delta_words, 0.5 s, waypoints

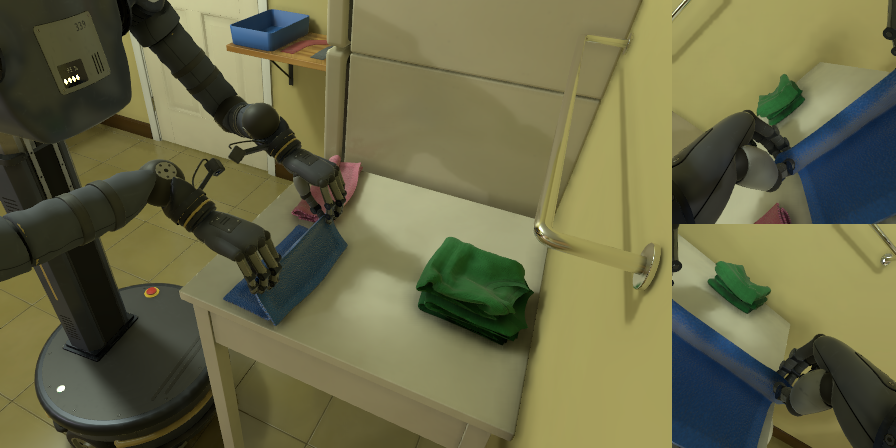R -98 547 555, 32 94 -13, 86 -35 -37, 2, tips 16 42 122, 21 60 125, 4 60 125, -12 55 121, -27 57 109. L -2 551 735, 29 94 -18, -79 34 51, 1, tips 16 -42 122, 21 -59 125, 4 -58 125, -13 -53 122, -28 -55 109. Base. Camera 1422, 2 61 79, 100 -4 0

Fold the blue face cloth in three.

R left 9 down 3 away 5 tipnear 1 tipright 2 close 2t501507497i500493498m500497499r500500500l500500500 L left 10 down 4 away 5 tipnear 1 tipright 2 close 1t500492497i500508498m500503498r500500500l500500500 B500500500
